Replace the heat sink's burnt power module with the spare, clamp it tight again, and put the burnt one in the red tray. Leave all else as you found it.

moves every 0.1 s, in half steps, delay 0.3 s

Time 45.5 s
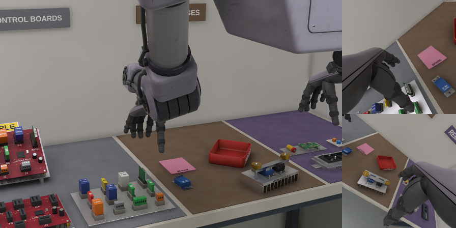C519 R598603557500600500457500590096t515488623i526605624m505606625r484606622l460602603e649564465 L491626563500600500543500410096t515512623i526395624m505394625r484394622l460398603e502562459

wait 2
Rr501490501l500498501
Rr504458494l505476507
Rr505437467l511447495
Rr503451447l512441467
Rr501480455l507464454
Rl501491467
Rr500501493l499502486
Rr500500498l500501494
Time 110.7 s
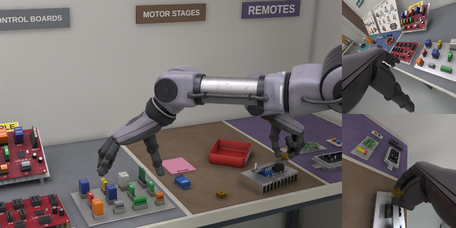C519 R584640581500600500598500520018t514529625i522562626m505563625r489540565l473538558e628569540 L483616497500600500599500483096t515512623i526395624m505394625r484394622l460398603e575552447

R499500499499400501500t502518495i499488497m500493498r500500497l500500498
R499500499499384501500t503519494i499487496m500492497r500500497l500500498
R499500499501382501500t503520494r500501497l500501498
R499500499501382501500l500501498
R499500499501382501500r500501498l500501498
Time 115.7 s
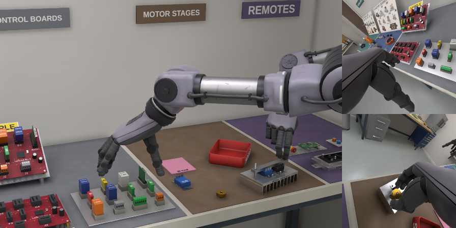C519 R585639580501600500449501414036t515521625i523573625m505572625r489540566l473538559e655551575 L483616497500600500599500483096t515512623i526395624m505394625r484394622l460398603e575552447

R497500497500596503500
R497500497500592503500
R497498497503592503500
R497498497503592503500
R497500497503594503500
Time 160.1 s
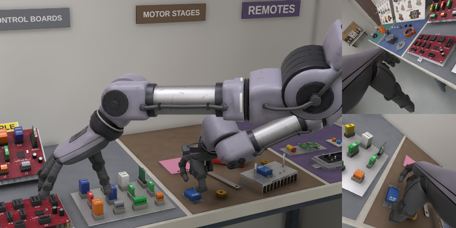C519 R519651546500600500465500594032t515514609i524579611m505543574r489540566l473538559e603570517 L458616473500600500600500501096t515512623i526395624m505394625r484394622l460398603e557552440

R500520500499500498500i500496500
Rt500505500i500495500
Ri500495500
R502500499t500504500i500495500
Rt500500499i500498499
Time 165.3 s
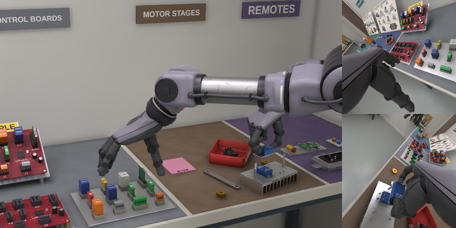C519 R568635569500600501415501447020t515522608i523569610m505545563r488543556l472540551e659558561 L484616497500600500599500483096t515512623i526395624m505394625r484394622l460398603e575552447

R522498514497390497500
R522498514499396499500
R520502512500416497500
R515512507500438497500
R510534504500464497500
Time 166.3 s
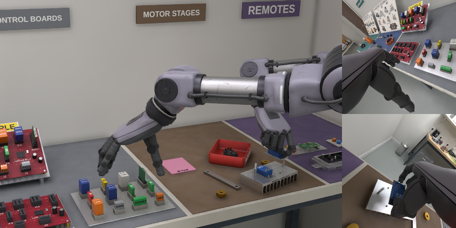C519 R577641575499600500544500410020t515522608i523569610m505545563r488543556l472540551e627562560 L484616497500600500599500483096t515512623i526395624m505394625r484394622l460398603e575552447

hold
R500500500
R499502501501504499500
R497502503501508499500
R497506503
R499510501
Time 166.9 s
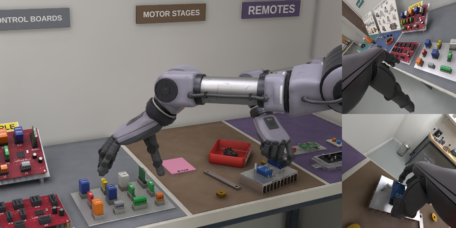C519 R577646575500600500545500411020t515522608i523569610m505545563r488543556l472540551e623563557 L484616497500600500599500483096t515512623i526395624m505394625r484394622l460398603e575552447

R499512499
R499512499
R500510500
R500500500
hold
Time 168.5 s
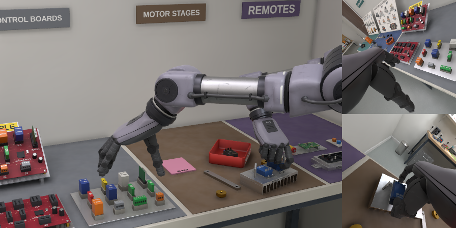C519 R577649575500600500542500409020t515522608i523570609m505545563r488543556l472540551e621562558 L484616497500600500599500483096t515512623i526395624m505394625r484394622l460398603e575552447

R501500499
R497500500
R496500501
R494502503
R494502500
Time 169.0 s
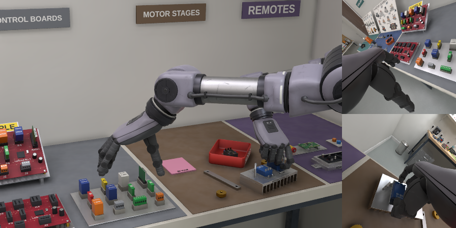C519 R577649575500600500542500409020t515522608i523569609m505545563r488543556l472540551e621563557 L484616497500600500599500483096t515512623i526395624m505394625r484394622l460398603e575552447

R496500499
R499500496
R501500496
R501500499
R501502501
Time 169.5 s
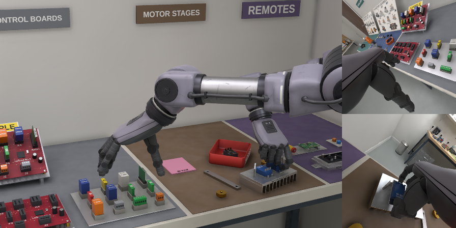C519 R576649575500600500542500409020t515522608i523570609m505545563r488543556l472540551e620562557 L484616497500600500599500483096t515512623i526395624m505394625r484394622l460398603e575552447

hold
hold
hold
hold
hold
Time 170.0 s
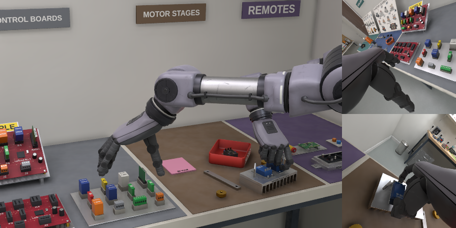C519 R576649575500600500542500409020t515522608i523569609m505545563r488543556l472540551e620562557 L484616497500600500599500483096t515512623i526395624m505394625r484394622l460398603e575552447

R500502500
R500504500
R500504500
hold
hold
Rt502509498i499491497
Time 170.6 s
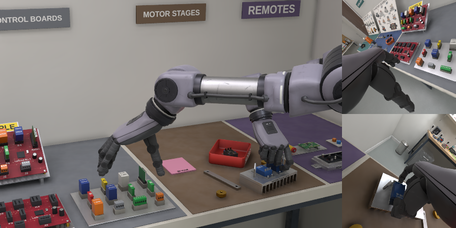C519 R576650575500600500542500409020t515522608i523569609m505545563r488543556l472540551e620562557 L484616497500600500599500483096t515512623i526395624m505394625r484394622l460398603e575552447

R500498500t501504499i500496499
Rt500499500i500500499
Ri500501500
Rt500499500
Rt500499500i500501500
Rt500497500i500502500
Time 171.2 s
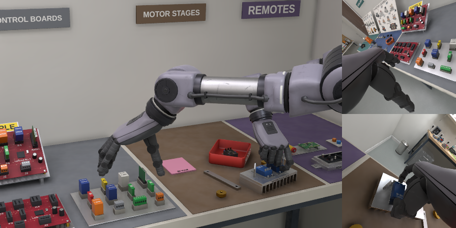C519 R576650575500600500542500409021t515521608i523571610m505545563r488543556l472540551e620562557 L484616497500600500599500483096t515512623i526395624m505394625r484394622l460398603e575552447

R499490501t501504499i500496499m500499511r500497510l501497508
R500472500t501509498i499492497m500499508r500498507l501498506
R500454500501502501500t501512497i499489496m500500502r500500502l500500502
R497440500501506501500m500500497r500500497l500500498
R486442500500518500500m500500497r500500497l500500498
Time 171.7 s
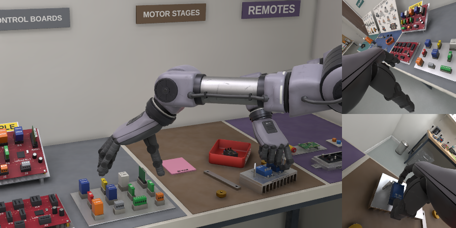C519 R576648575500600500542500409020t515522608i523570609m505543569r489540561l473538555e620562557 L484616497500600500599500483096t515512623i526395624m505394625r484394622l460398603e575552447

R467462498499538499500m500500497r500501497l500501498
R443482497500564500500m500500497r500501497l500501498
R424496494499590501500m500500497l500501498
R411500495499606501500r500501498l500501498
R407500496499614501500m500501498
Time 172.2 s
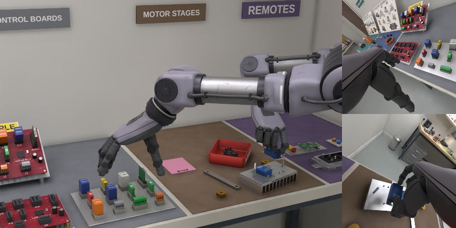C519 R572637575500600501524501403019t515523608i523570609m505544566r488541558l473539554e629561562 L484616497500600500599500483096t515512623i526395624m505394625r484394622l460398603e575552447

R405500495500614503500
R410500493501612501500
R424502494500596503500
R442508495500570503500
R467528498501542501500
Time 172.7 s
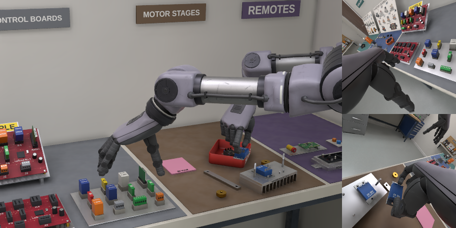C519 R550636574501600500436501423019t515523608i523570609m505545563r488543556l472540551e631561563 L484616497500600500599500483096t515512623i526395624m505394625r484394622l460398603e575552447

R483560500501522501500
R494578500
R499568499
R500544500503500500500
R500522500
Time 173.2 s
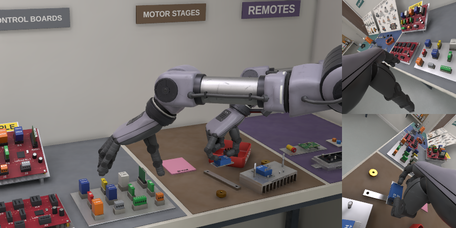C519 R539645573501600499408500460019t515523608i523570609m505545563r488543556l472540551e628565553 L484616497500600500599500483096t515512623i526395624m505394625r484394622l460398603e575552447

hold
hold
hold
R501514499
R501528499
R500536500500500503500
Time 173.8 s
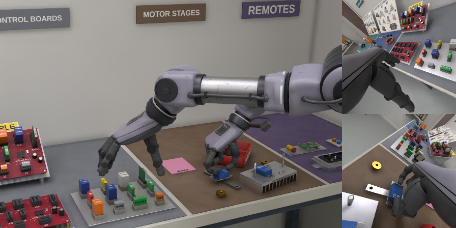C519 R539653573501600500408501460019t515523608i523570609m505545563r488543556l472540551e622565551 L484616497500600500599500483096t515512623i526395624m505394625r484394622l460398603e575552447

R504540499
R509538494
R509522494
hold
hold
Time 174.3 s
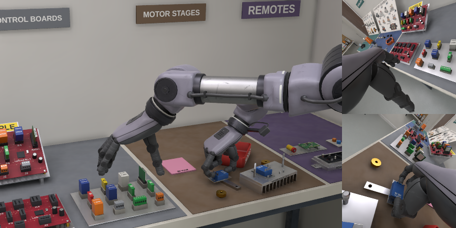C519 R538657573499600501408499460019t514523607i523570608m505545563r488543556l472540551e618564551 L483616497500600500599500483096t515512623i526395624m505394625r484394622l460398603e575552447

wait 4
R511514494
hold
R509512494
hold
R509510494
R510502496
R510490496499500496500
R507482496
R500476497
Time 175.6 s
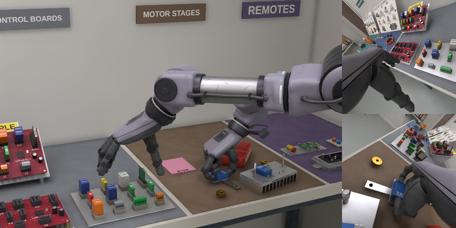C519 R538657573499600501408499460019t514523607i523570608m505545563r488543556l472540551e617564551 L483616497500600500599500483096t515512623i526395624m505394625r484394622l460398603e575552447

R500484500
hold
R499498501
hold
hold
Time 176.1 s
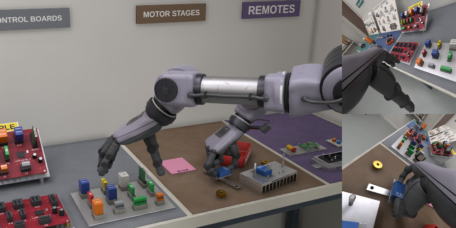C519 R539654572501600500408501460019t514523608i523570609m505545563r488543556l472540551e621565551 L484616497500600500599500483096t515512623i526395624m505394625r484394622l460398603e575552447

hold
R500484500
R500464500
R501436501
R501418501499498501500
R507426501499490501500
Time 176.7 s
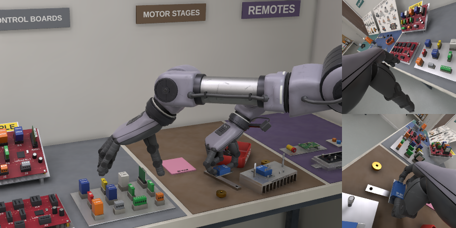C519 R539651573500600500408500460019t514523608i523570609m505545563r488543556l472540551e622565551 L484616497500600500599500483096t515512623i526395624m505394625r484394622l460398603e575552447

R517450500497478500500
R535472502499454499500
R554488506500432500500
R569498508500410500500
R579502506499398499500
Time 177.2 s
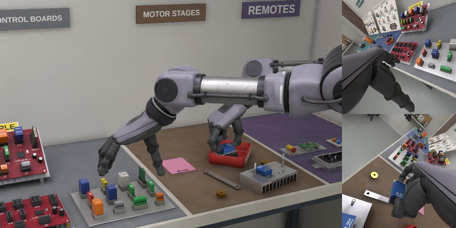C519 R541635573500600499413500451019t514523608i523570609m505545563r488543556l472540551e631565556 L484616497500600500599500483096t515512623i526395624m505394625r484394622l460398603e575552447

R585500506499392499500
R585500506499392499500
R585500506499394499500
R575502505497404497500
R561506502497424497500
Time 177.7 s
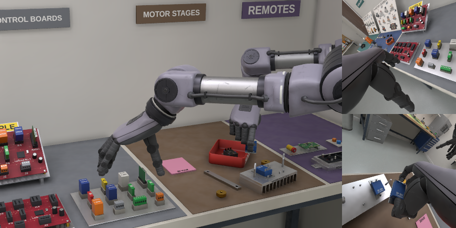C519 R560635574500600501477501403019t514523608i523570609m505545563r488543556l472540551e630560565 L484616497500600500599500483096t515512623i526395624m505394625r484394622l460398603e575552447

R540514500499448499500
R523536500501472499500
R510556499501486499500
R501554499
R500538500
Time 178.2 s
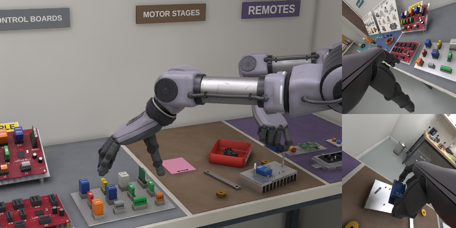C519 R575637575500600500542500409019t514523608i523570609m505545563r488543556l472540551e628562562 L484616497500600500599500483096t515512623i526395624m505394625r484394622l460398603e575552447

R501520501
R500508500
hold
hold
hold
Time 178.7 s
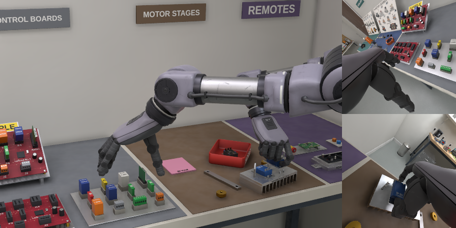C519 R576647575500600500545500411019t514523608i523570609m505545563r488543556l472540551e621563557 L484616497500600500599500483096t515512623i526395624m505394625r484394622l460398603e575552447

Rt503510498
R501502501499502501500
R501506501
R501510501
R499510499
R499510499
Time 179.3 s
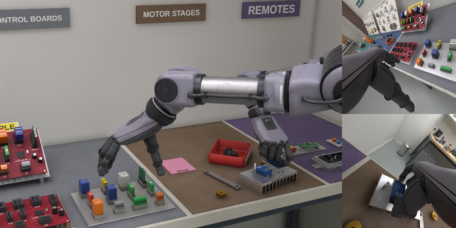C519 R576647575500600500545500411019t514523608i523570609m505545563r488543556l472540551e621562557 L484616497500600500599500483096t515512623i526395624m505394625r484394622l460398603e575552447

R500510500
R500510500
R500500500
hold
hold
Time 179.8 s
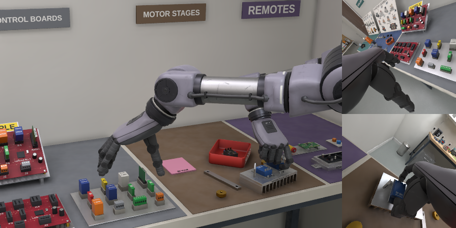C519 R576649575500600500545500410019t515523608i523570609m505545563r488543556l472540551e619562557 L484616497500600500599500483096t515512623i526395624m505394625r484394622l460398603e575552447

hold
hold
hold
hold
R499500501
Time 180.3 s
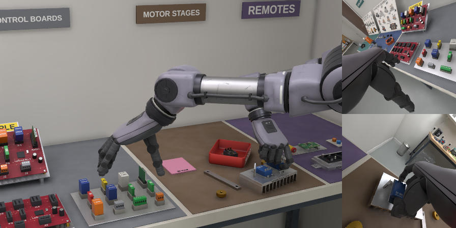C519 R576649575500600500545500410019t515523608i523570609m505545563r488543556l472540551e619562557 L484616497500600500599500483096t515512623i526395624m505394625r484394622l460398603e575552447

R499500504501500499500
R500502503
R503502500
R504500496
hold
R500502497
R497502500
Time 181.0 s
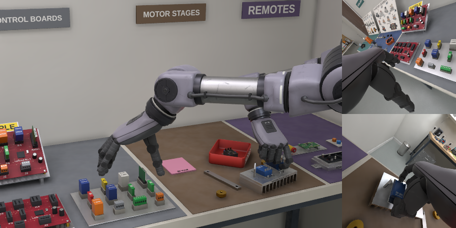C519 R576649576500600500545500411019t515523608i523570609m505545563r488543556l472540551e619562557 L483616497500600500599500483096t515512623i526395624m505394625r484394622l460398603e575552447

R496502501
R496502501
R494500500
R496500499
R499500496
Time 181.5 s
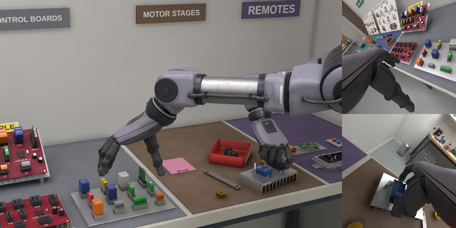C519 R576649575501600500545500410019t515523608i523570609m505545563r488543556l472540551e619562557 L484616497500600500599500483096t515512623i526395624m505394625r484394622l460398603e575552447

R503502497t500509497
hold
R500500503
hold
hold
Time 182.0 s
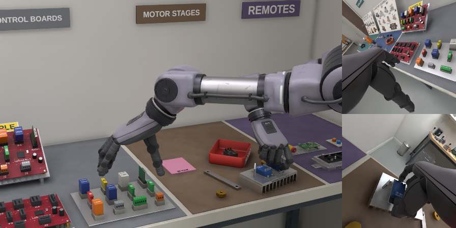C519 R576649575500600500545500411019t514523608i523570609m505545563r488543556l472540551e619562557 L484616497500600500599500483096t515512623i526395624m505394625r484394622l460398603e575552447

hold
R500500503
R500502503500500503500
R500504503
R500506503
R499504501
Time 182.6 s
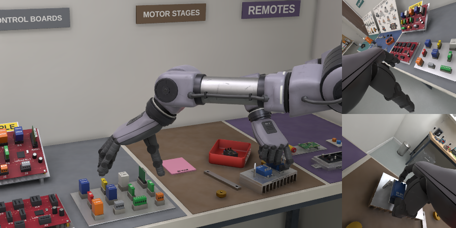C519 R576649575500600500545500410019t513524608i523570609m505545563r488543556l472540551e619562557 L484616497500600500599500483096t515512623i526395624m505394625r484394622l460398603e575552447

R499502501t503509498
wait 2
Rt502505499i500494498
R500500500t500501500i500499500
Rt500499500i500501500
hold
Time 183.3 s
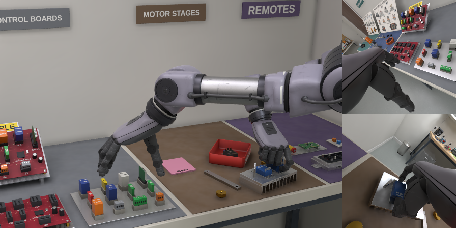C519 R576650575499600500545501411019t513524608i523571609m505545563r488543556l472540551e619562557 L484616497500600500599500483096t515512623i526395624m505394625r484394622l460398603e575552447

Rt500499500
R500498500t500498500i500501500
Rt500494501i501504499
Rt501492501i500506500m500499505r500498504l500499503
Rt502495500i500504500m500498507r500499505l501498505
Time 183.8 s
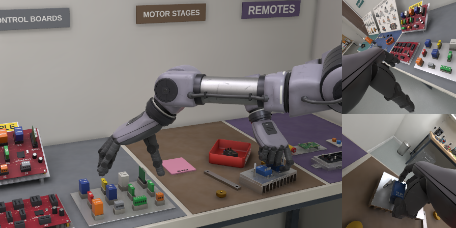C519 R576650575499600500545501410021t513522608i523573610m505545563r488543556l472540551e619562557 L484616497500600500599500483096t515512623i526395624m505394625r484394622l460398603e575552447

R500498500i500501500m500499507r500499505l501498506
R500482500t501500500m500500506r500499506
R500462500499500499500l500500503
R499444501499504499500m500501503l500500502
R492438500499510499500t501502500i500498500r500500501
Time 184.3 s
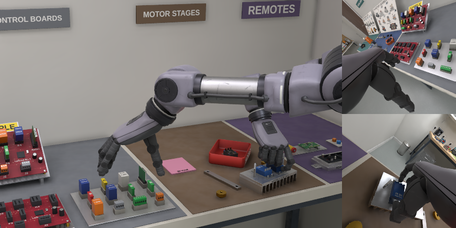C519 R576649575499600500545501410030t515515608i524578609m505543570r489541562l473538557e619562557 L484616497500600500599500483096t515512623i526395624m505394625r484394622l460398603e575552447

R476454498499530499500t501505500i500495500m500500501r500500501
R456476495499554499500t500508500i499492500
R434492495500582500500t500506500i500495500
R415498494500604500500i500495500
R410500493499614501500
